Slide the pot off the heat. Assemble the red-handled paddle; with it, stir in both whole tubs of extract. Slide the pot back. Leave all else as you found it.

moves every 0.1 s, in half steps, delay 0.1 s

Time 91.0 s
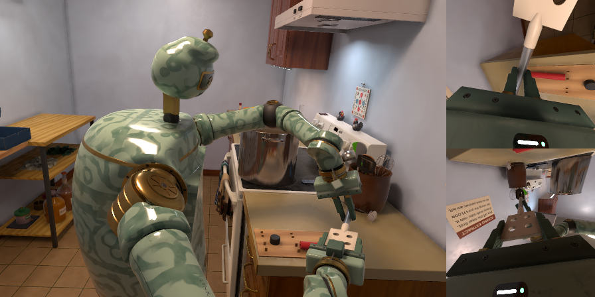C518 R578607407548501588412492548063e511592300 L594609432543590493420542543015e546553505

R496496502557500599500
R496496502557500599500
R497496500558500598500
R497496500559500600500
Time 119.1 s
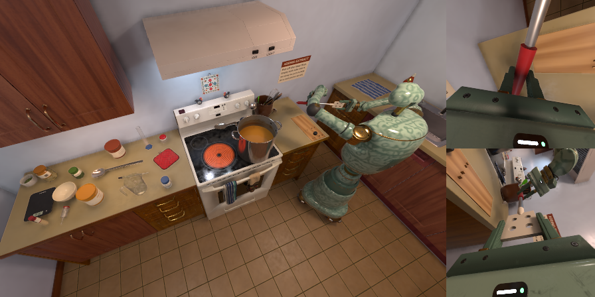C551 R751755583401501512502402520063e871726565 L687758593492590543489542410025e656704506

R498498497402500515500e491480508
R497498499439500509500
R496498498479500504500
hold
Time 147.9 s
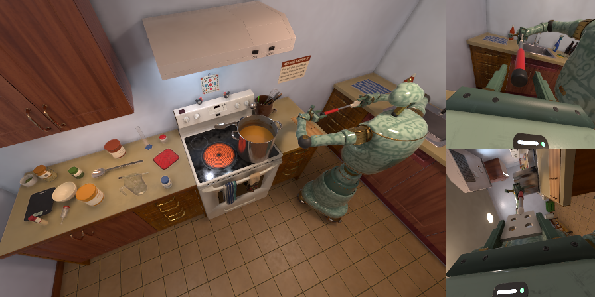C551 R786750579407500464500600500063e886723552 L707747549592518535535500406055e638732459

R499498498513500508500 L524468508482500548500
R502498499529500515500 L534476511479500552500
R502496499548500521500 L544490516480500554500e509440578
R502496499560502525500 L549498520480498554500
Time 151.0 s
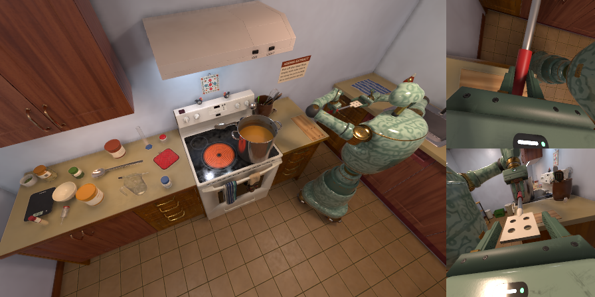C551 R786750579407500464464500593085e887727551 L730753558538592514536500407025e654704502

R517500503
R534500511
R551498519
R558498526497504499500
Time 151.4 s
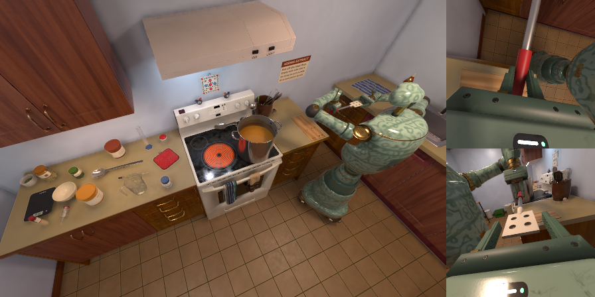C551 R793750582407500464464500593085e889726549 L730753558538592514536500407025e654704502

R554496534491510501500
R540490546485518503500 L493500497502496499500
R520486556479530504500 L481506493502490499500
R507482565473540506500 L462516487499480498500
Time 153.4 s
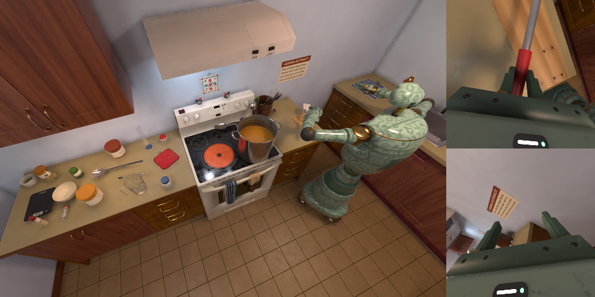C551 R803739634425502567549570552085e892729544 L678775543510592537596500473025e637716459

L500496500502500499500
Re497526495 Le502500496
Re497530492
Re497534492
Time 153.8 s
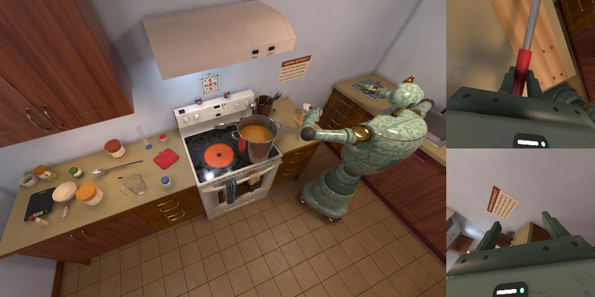C551 R803739634425502567549570552085e892728544 L678775543511592537596500473025e637716459

Re497536492
Re497536492
R496494498497504502478e493544493 L492502496502496499500
R487478502482512512500e483572497 L461514488500480500500
R482466502466524520460 L428528478500462500500
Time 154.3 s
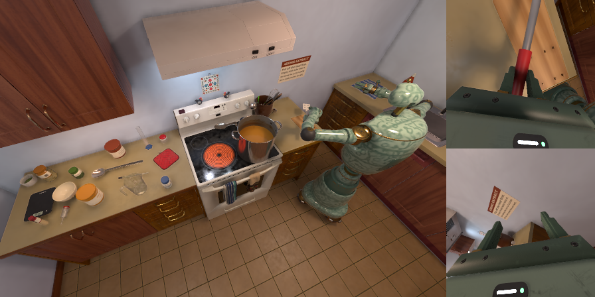C551 R800738633425504566547573549063e891734544 L675776542508592538598499480025e637716456

R481442503457534529474 L416536471500456500500
R479432494456534534491 L416538471501458502500
R469436482457524533500 L435542478501466502500
R465440480458522530500 L453550483500476500500
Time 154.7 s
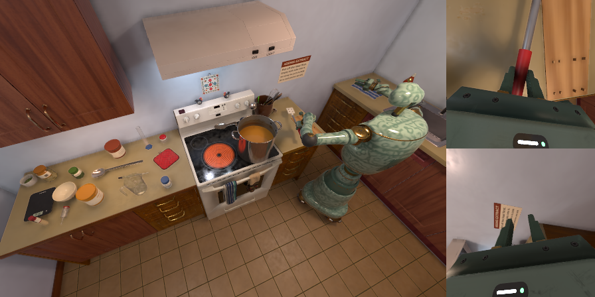C551 R795725631439513578535593512032e882747549 L657785536496592538599500511025e638719447

R466444482459522529500 L473558492500486500500
R467452483463518527500 L491560497
R477464487473514520500 L499552498501500502500
R487478492483510511500 L502540499
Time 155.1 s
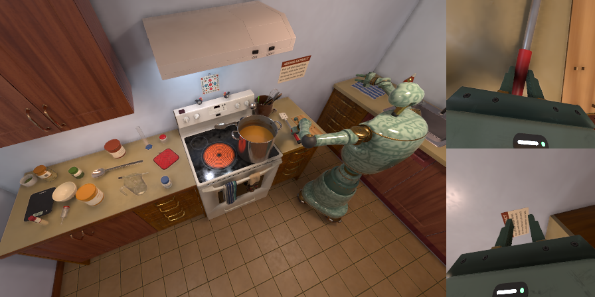C551 R788715628447524581516597482032e870746560 L654799535494593537598500517025e637722449

R497488495492504506500 L502522499
L502510499502500499519
L501510497500500500500
hold
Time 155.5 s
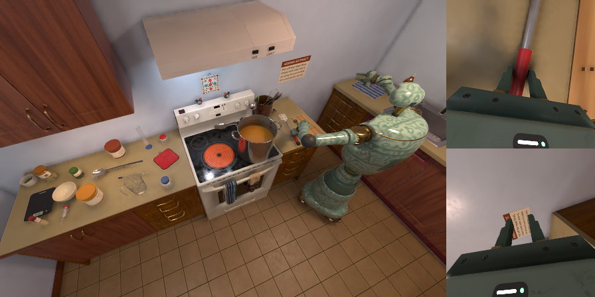C551 R787713627447526581514597478032e868745561 L654802535494592538599500517044e637723450

hold
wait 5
R498500501
hold
hold
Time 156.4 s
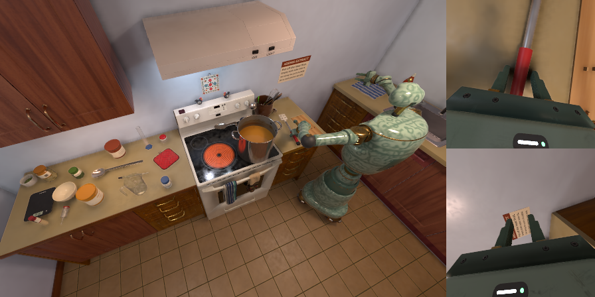C551 R787713627447526581514597478032e868745561 L654802535493592538599500517044e637723450

R499500498
hold
L499496498
L501486494
L504468488
L506450479
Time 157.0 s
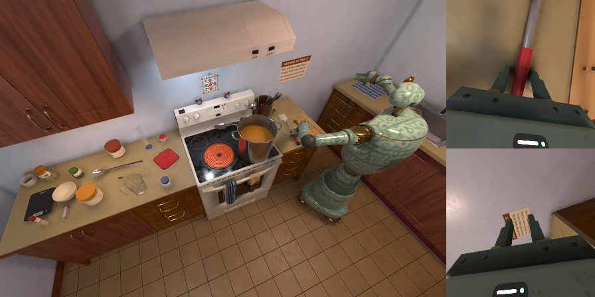C551 R787714628447526581514597478032e868745561 L654800534493592538599500517044e638722447

L507438478
L514430486
L525424505503500501496
L538416525504502499500
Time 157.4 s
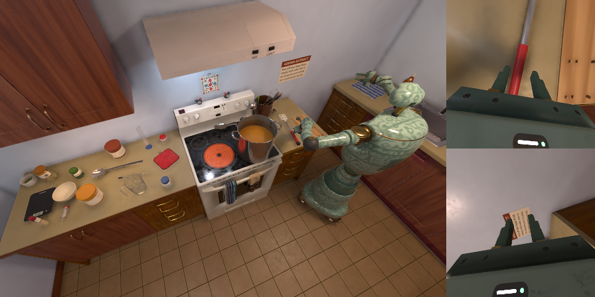C551 R787713627447526581514597478032e868745561 L656786531493592539599500517043e638720442

L548414540504502499497
L554414548507502500500
L559410552508502502497e495468568
L557410553508502502500e498456573
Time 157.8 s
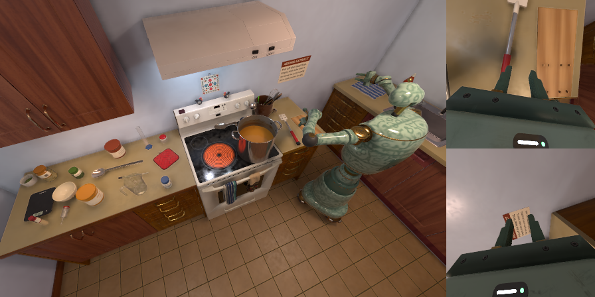C551 R787714627447526581514597478032e868745561 L667767540494590543599499516034e637715453

L557408553508504502496e505456573
L557410553507504500500
L556412552507502500500
L556410552508502502500
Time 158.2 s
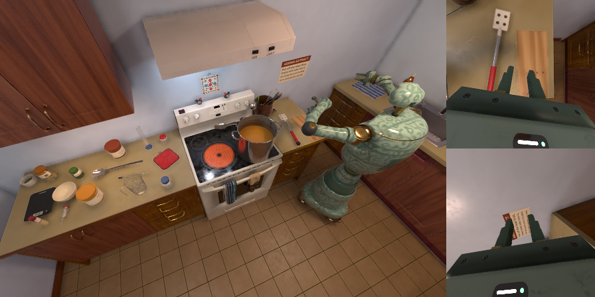C551 R787713627447526581514597478032e868745561 L680746552493587548599500514030e639705470

L556410552508502502500
L556410552508502502500
L556410552509502499500
L556410552509502499500
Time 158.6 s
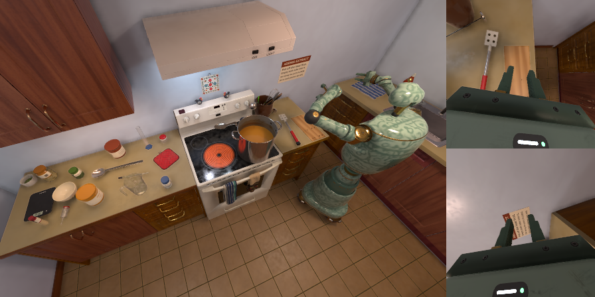C551 R787713627447526581514597478032e868745561 L693726564493584553599500513030e647693485

L556412552508502502500e550442551
L554414548508504502500
L543428539508502502500
L529452526
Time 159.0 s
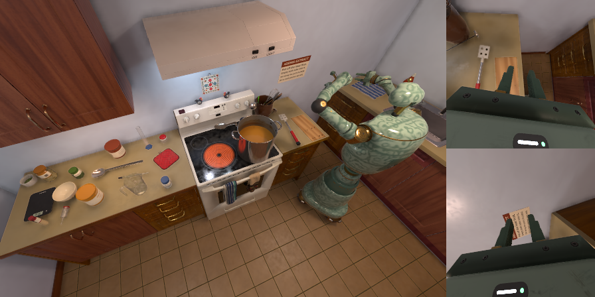C551 R787714627447526581514597478032e868745561 L705707575494581558599500511030e658682496

L514476514504502499500
L503490505
L499498498
hold
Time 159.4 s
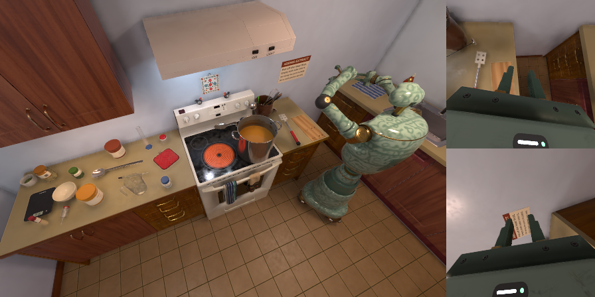C551 R787714627447526581514597478032e868745561 L707702578494580560600500510030e660681497

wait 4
L500500500
hold
L499500498
L499500498
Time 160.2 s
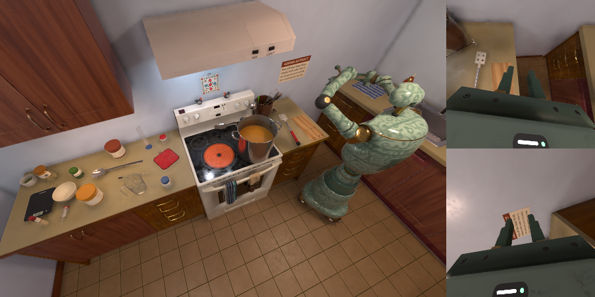C551 R787714627447526581514597478032e868745561 L707703578494580560600500510030e660681497

hold
B499503500
B498509500
B496515500
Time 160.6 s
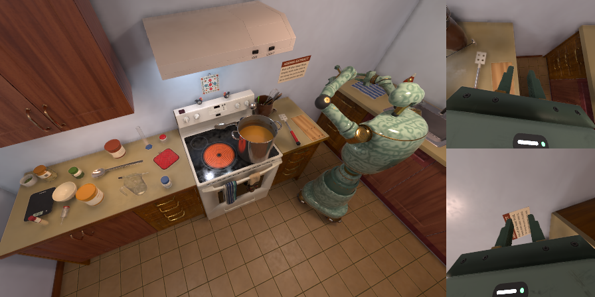C551 R787714627447526581514597478032e867745560 L707703578494580560600500510030e658681496

B494520501
B493526501
B492531501
B490536501
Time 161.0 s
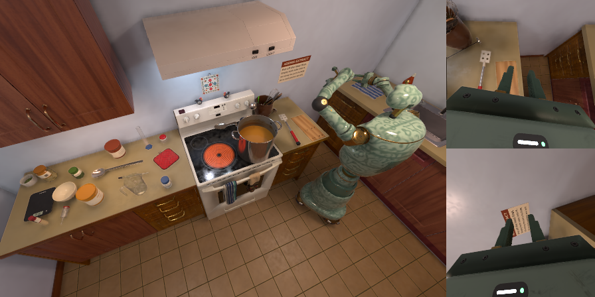C551 R778714621447526581514597478032e857745554 L698703571494580560599500510030e649681489

B489540501
B489544501
B488547502
B487549502
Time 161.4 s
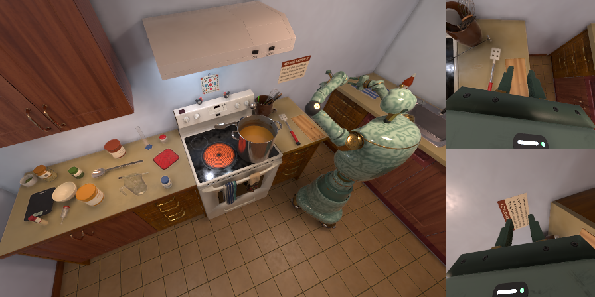C551 R761713610447526581514597478032e840745542 L682703559494580560599500510030e632681477

B486550501
B486551501
B486551502
B486551502
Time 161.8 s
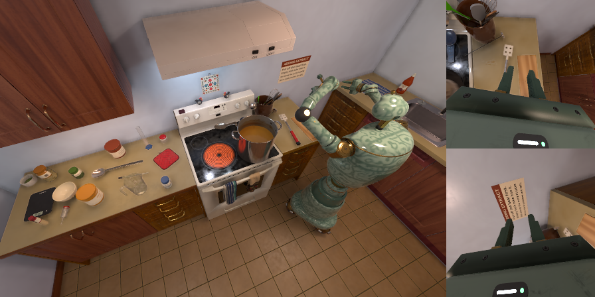C551 R742713596446526580514597478032e821745529 L662703545493580560599500511030e613681462

B487550501
B487548501
B488545502
B489542502
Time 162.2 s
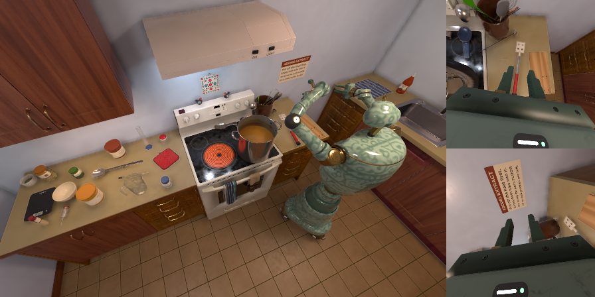C551 R722713582446526580514597479032e803745516 L643703531493580560599500511030e595681448

B490538501
B491533501
B492529501
B493523500
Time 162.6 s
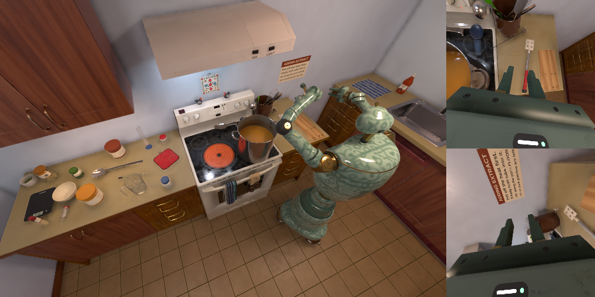C551 R707713571446526580514597479032e790745507 L628703520493580560599500512030e582681438

B495517500
B497511501
B499506500
B500503500
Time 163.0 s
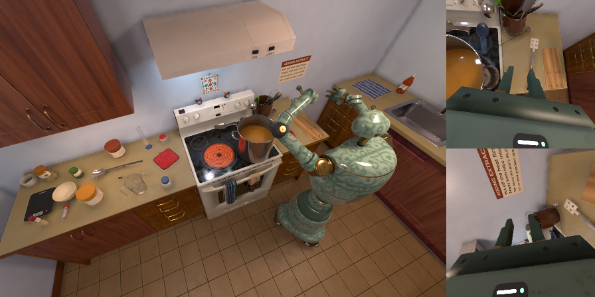C551 R702713568446526580514597479032e785745503 L624703516493580560599500512030e578681435

B500504500
B500508500
B499513500
B499517501
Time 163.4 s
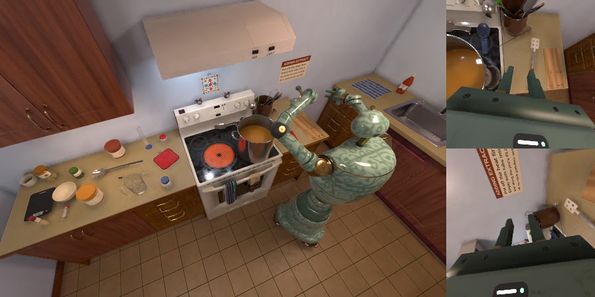C551 R701714567446526580514597479032e782745502 L622703516493580560599500512030e575681433

B499521501
B499525500
B499529500
B499532500
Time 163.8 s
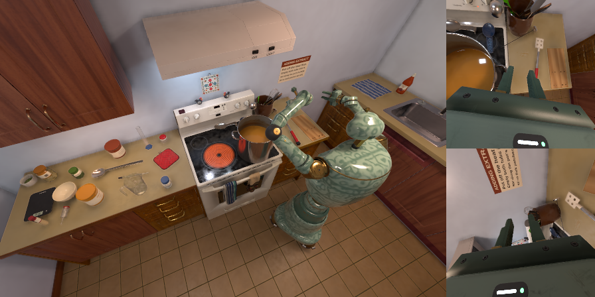C551 R691714563446526580514597479032e772745498 L612703511493580560599500512030e565681429

B498536501
B498539501
B498542501
B498544500
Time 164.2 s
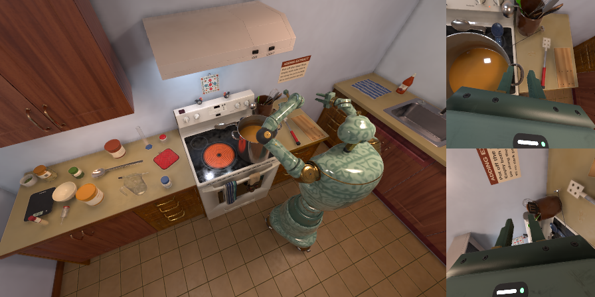C551 R676713556445526580514597479032e756745491 L597703504493580560599500512030e549681421

B498548501
B498551501
B498552501
B498554501
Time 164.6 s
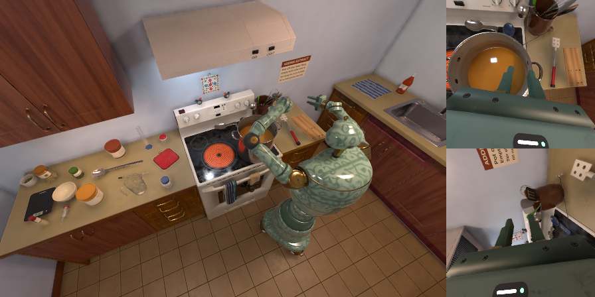C551 R652713545445526580514597479032e735745482 L574703494493580560599500513030e529681412

B498556501
B497558501
B497558501
B497560501
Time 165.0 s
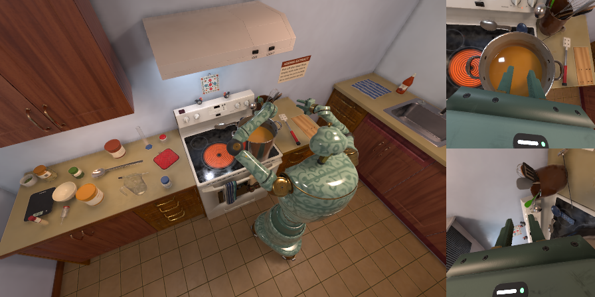C551 R632714536445526579514597479032e712745471 L553703484492580560599500513030e505681400

B498561501
B498561501
B497561501
B497560501
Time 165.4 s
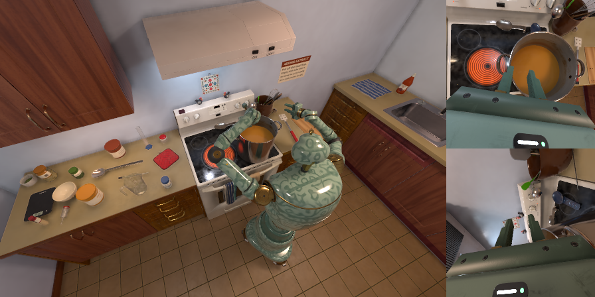C551 R606714525445526579515597479032e687745460 L528703472492580560599500513030e480681388

B497560501
B497560501
B498559501
B498558501
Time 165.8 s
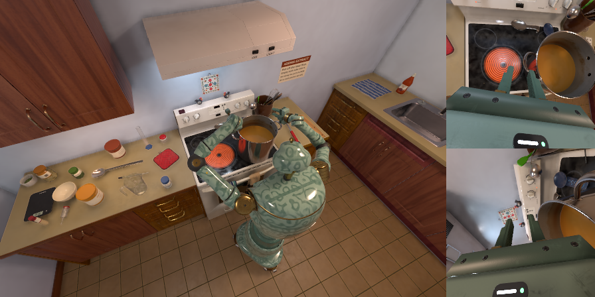C551 R582714513444526579515597479032e662745449 L504703460492580560599500513030e456681377

B498555501
B498554501
B497553500
B497550500
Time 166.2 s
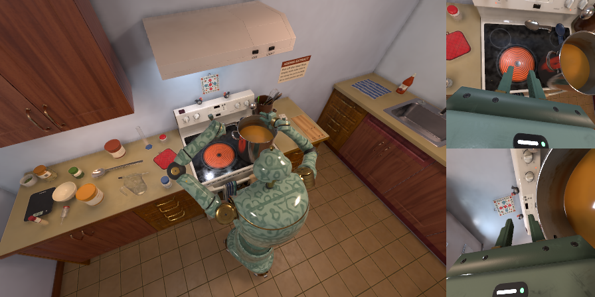C551 R559714503444526579515597479032e640745438 L481703450492580560599500514030e434681366

B498547501
B498544501
B498541501
B499539501
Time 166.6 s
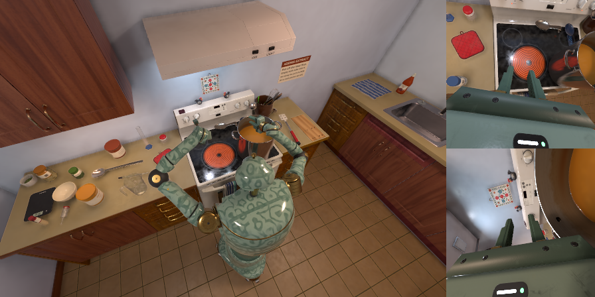C551 R540714493444526579515597479032e621745430 L462703441492580560599500514030e416681357

B499535501
B499532500
B499528500
B499525500
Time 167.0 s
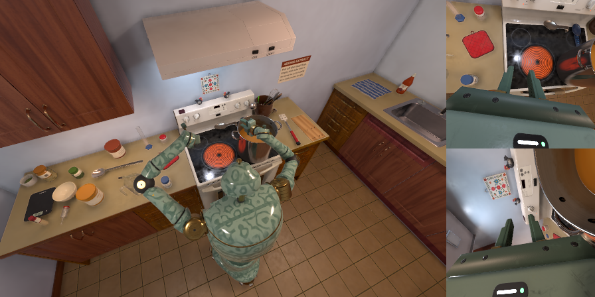C551 R525713487444526579515597479032e608745424 L448703434492580560599500514030e402681351

B499520501
B499516501
B499512500
B499508500
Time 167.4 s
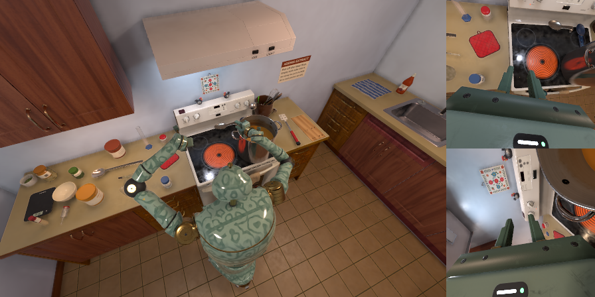C551 R517713483444526579515597479032e601745420 L440703430492580560599500514030e396681347

B500504500
B500502500
B500504500
B500508500
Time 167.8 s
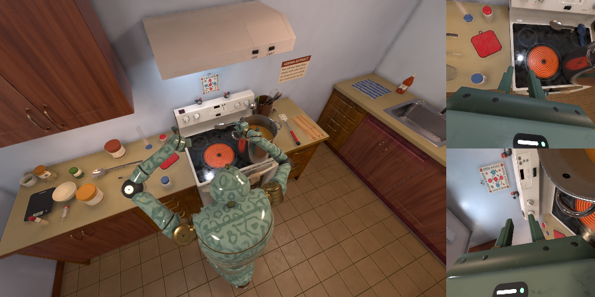C551 R516714482444526579515597479032e600745420 L438703429492580560599500514030e394681346

B500513500
B499517500
B499521500
B499525500
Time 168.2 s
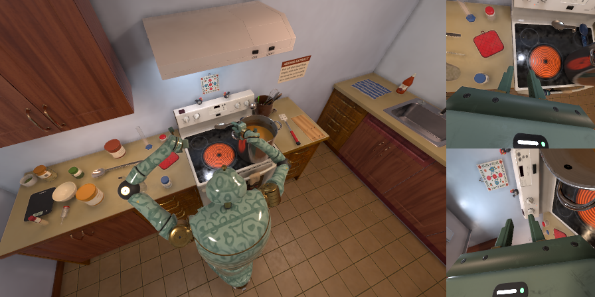C551 R510714480444526579515597479032e593745417 L433703427491580560599500514030e387681343

B499528500
B498532500
B498536500
B498539500
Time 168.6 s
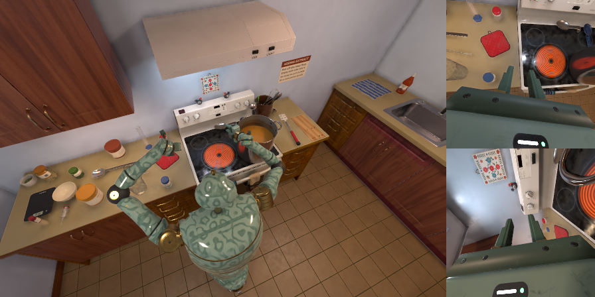C551 R496714473444526579515597479032e580745410 L419703420491580560599500514030e375681337

B498542501
B498544501
B498548500
B498550500
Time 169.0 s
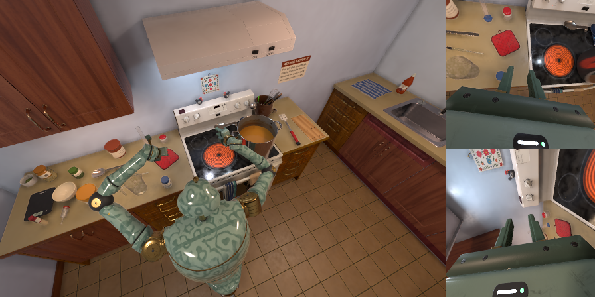C551 R481714465444526579515597479032e562745402 L403703412491580560599500514030e357681328

B498553500
B497554501
B497556501
B498557500
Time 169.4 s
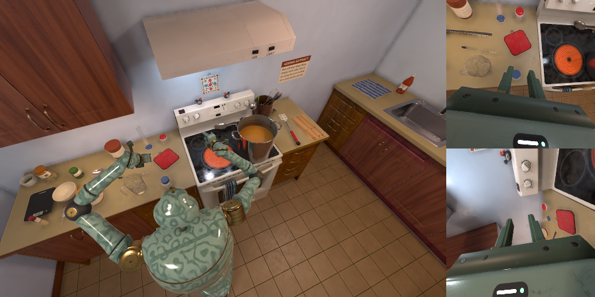C551 R459714455444526578515597479032e540745391 L381703401491580560599500515030e335681317

B498559500
B497560500
B497560500
B497561501
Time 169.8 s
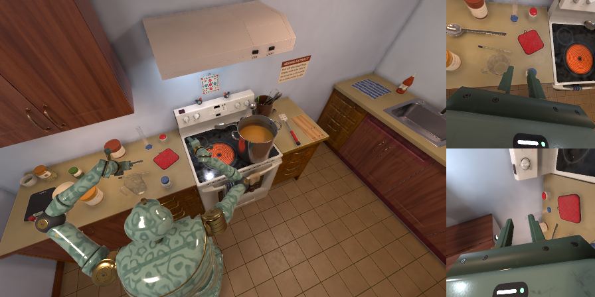C551 R435714443444526578515597479032e516745379 L357703390491580560599500515030e311681305

B497561501
B497561500
B497561500
B498559501
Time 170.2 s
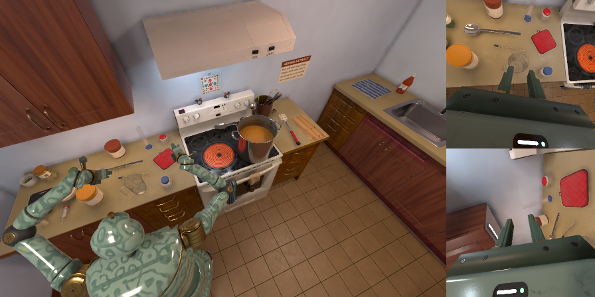C551 R410714431444526578515597479032e491745367 L333703378491580560599500515030e286681293

B498559501
B497558500
B497556500
B498554500
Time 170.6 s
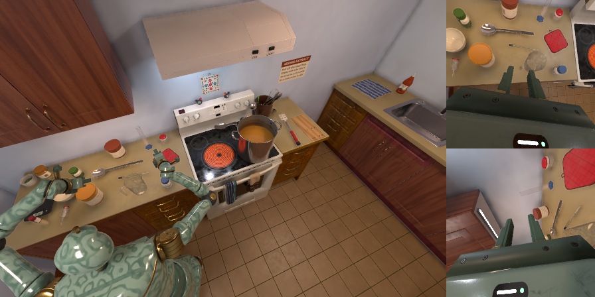C551 R386714420443526578515597479032e468745356 L309703366491580560599500515030e263681281

B498551500
B498550501
B498547501
B498544500
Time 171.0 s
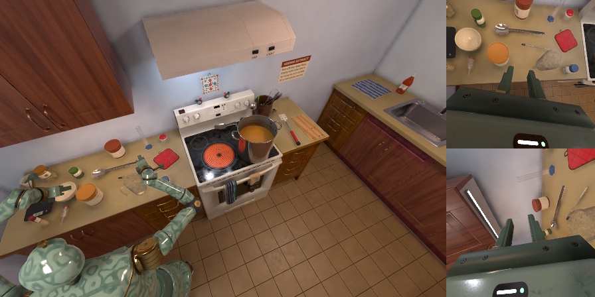C551 R363713408443526578515597479032e448745347 L286703355491580560599500515030e243681271

B498542500
B498538500
B498534500
B498531500
